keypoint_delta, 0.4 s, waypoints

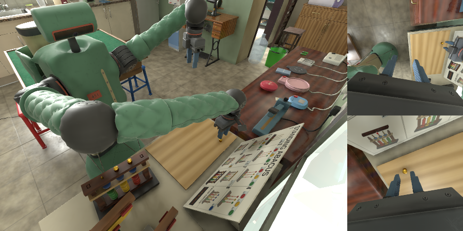R 232 611 496, 0 100 0, -81 0 -58, 28. L 85 363 721, 0 100 0, 41 0 -91, 44. Camera 675, 0 70 71, 100 0 0

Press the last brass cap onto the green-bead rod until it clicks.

R500539502 L500500500
